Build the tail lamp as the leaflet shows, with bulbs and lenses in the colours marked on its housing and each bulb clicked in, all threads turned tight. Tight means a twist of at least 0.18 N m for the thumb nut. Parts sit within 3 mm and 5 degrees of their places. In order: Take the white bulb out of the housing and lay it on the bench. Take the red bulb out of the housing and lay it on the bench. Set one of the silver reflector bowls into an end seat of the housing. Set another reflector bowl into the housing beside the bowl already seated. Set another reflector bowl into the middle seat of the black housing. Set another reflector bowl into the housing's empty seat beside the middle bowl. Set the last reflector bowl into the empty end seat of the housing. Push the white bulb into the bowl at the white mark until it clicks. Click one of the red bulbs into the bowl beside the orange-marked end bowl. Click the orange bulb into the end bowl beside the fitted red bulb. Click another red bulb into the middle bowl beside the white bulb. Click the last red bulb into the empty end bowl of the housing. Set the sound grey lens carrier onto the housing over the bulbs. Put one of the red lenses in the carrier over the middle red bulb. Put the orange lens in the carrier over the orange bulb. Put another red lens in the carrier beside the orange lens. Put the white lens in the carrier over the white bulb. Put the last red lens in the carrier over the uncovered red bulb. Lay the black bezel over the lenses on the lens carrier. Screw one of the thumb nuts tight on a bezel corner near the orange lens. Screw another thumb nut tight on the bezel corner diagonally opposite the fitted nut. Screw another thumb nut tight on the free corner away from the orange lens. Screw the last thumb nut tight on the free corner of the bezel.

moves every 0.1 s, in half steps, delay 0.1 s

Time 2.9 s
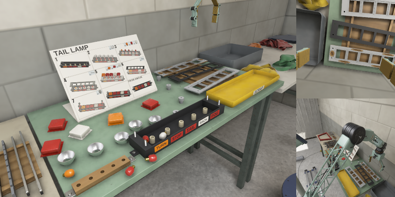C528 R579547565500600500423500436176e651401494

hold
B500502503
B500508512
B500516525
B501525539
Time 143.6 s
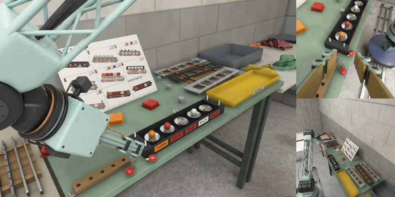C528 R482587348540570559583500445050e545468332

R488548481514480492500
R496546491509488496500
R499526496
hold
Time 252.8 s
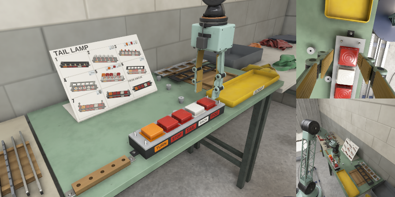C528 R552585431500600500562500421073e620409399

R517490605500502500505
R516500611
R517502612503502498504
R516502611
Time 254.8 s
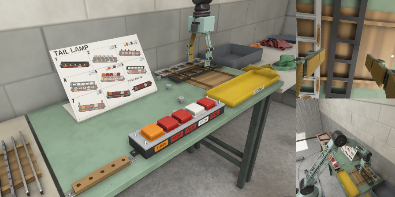C528 R567594535500600498559498419111e616434461

hold
R500502500
hold
hold
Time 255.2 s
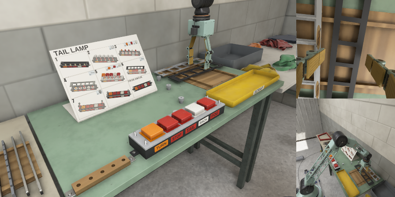C528 R567596536500600499559500419111e615435461

hold
R499516498500500500496
R499530498
R499538498
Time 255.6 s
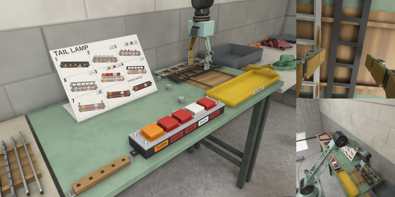C528 R566599536500600499559500419109e614436462

R500528497
R500516500
hold
hold
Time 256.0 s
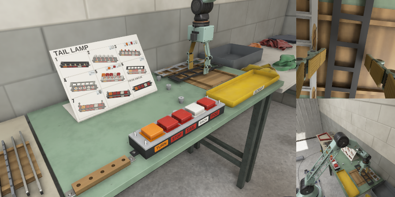C528 R566603536500600499559500419107e613438464

R500500500501500502477
R500500500
hold
hold
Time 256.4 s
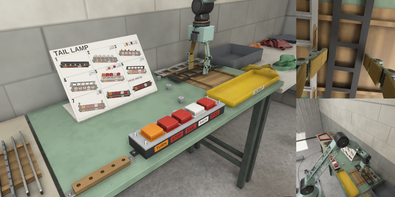C528 R566603536499600500559500419091e613437464

hold
hold
R500500500500500500492
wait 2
R500472497
R497444492
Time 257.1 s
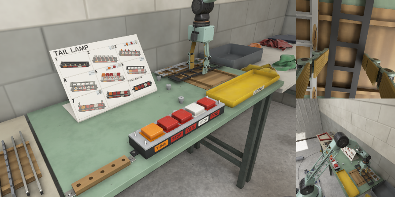C528 R566603536500600500559500419091e614437463

R492422476
R486426458
R479440433
R472456413499498498500
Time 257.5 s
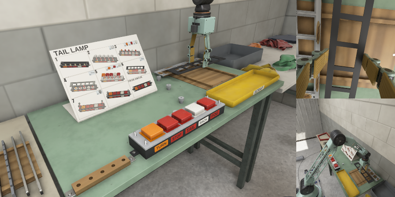C528 R564588529499600501559501419091e617428451

R467478400499498498500
R466490393
R465498391498498501500
R466500388
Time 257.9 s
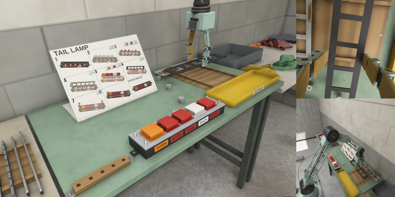C528 R558584508500600503560502420091e616421437

R466500388
R464502389496498501500
R464500389
R464500389
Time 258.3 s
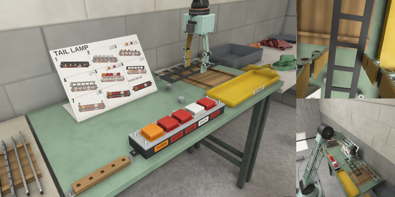C528 R550584483500600503561503421091e614417424

R464500389497498502500
R464500389
R466502388
R464502389496498501500
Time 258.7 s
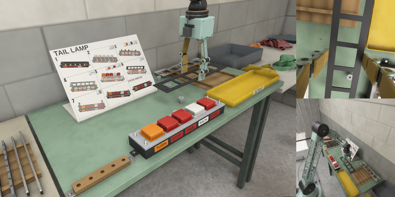C528 R544584462499600504561504421091e612414412

R464500389
R463500388
R464500389495498504500
R464502389
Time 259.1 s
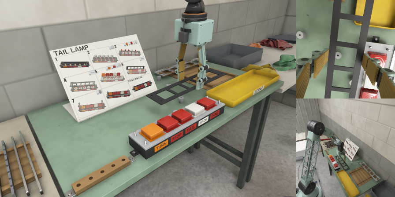C528 R537584440499600505562504422091e610412401

R466500388
R463500388496498501500
R463502388
R464508392496498501500
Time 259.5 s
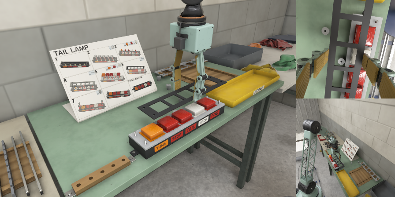C528 R530584416498600505563505422091e607412391

R472522416
R481534444
R489528473
R496512491
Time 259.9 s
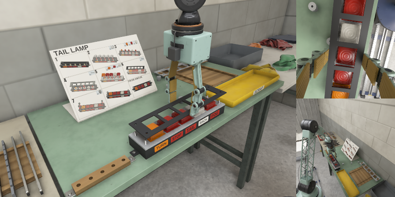C528 R525589401499600504563504423091e601414386

hold
hold
R500508503
R500514503501502502500
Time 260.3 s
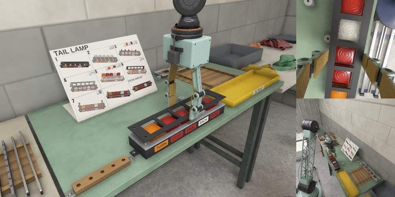C528 R525590401498600503563503423091e601415386

R501516502
R503510500
R500508500
R500506500
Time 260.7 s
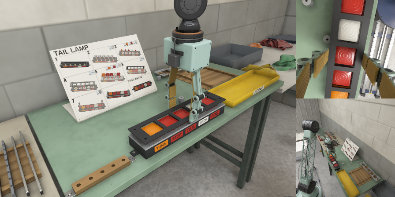C528 R525592401497600503563504422091e600415387

R501502502
R505502504
R505502504
R505502504
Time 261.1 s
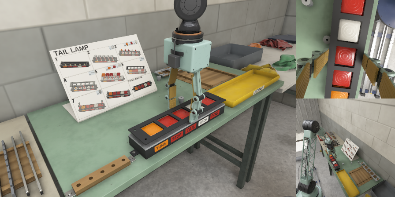C528 R525592401497600503563504422091e600415387

hold
R501500502
R497500502
R494500505
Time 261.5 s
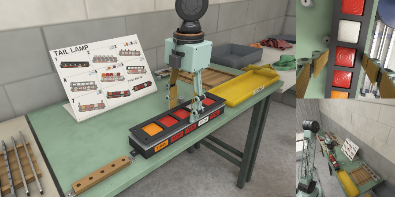C528 R525593401497600503563504422091e600415387

R495500504499500498500
R498500501498502497500
R500502500495500496500
R500502497
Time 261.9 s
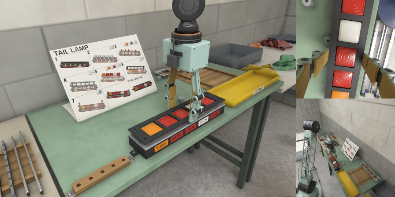C528 R525593402498600502562502422091e598416388

R500504500
R499504498500500500500
hold
hold
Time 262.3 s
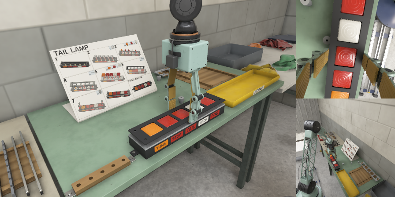C528 R525594402500600500562500422091e597417389

hold
R500506500
R500512500
R500516500
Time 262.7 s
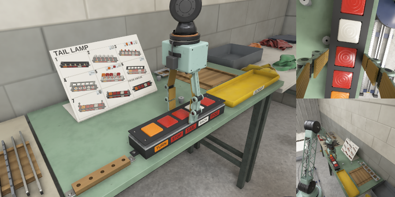C528 R524595402499600500562500422091e596417389

R500512500
R500508500
hold
hold
R500504500500500500511
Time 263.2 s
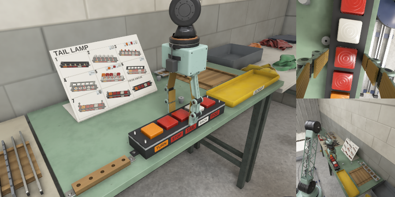C528 R524596402500600500562500422091e595418389

hold
hold
hold
R502486499
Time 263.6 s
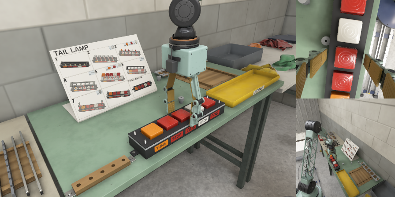C528 R524597402500600500562500422102e595418389

R500460500500502500500
R500442503500508500496
R499442508500520500500
R498462514500530500491
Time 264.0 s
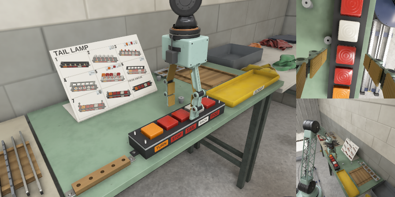C528 R524586403499600500555501416102e602414388

R496482515499536498500
R496496515499538498486
R496502515500538500500
R498500517500538500485
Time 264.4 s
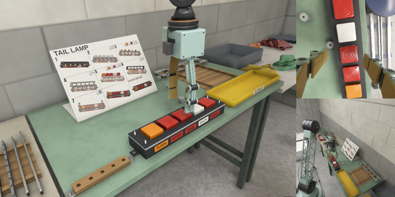C528 R524585406499600500530500405085e603414389

R496500515500538500500
R496500515502540499496
R498500514502538499500
R496500515500538500495
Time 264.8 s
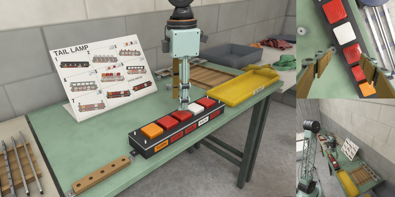C528 R523585409500600500505500400079e602414391

R498500517500538500500
R496500518501538502495
R495500516501538502500
R496500515500538500495
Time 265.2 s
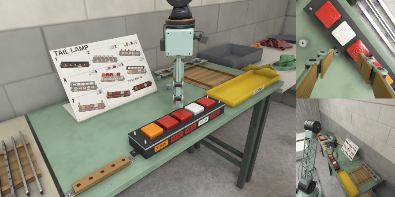C528 R522585412499600500474500403066e602415393

R496500515500538500500
R496502515500538500495
R498500514502538499500
R496500515502538499496
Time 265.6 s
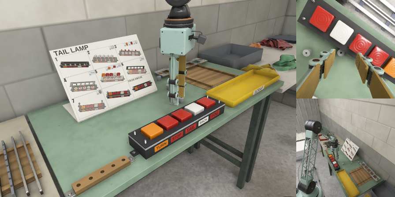C528 R522585415500600500451500413059e601415394

R496500515500538500500
R498508517500538500495
R496522515500538500500
R497538512501532502500
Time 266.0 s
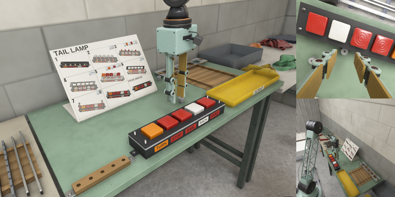C528 R521587418500600499429500430050e599417396

R497552510501522502500
R499546506500510500500
R500526503500504500500
R502504499
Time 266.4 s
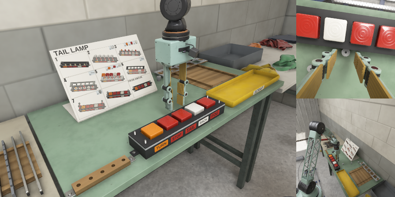C528 R521595420500600499422500438049e593420399

hold
hold
R500514500500500500493
R500530500
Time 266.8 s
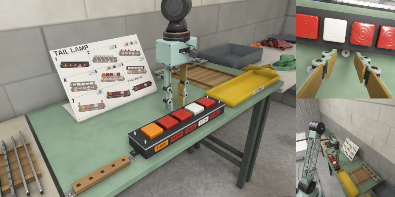C528 R521596420500600500422500438049e593420399

R501538502
R503528500
R502516499
hold
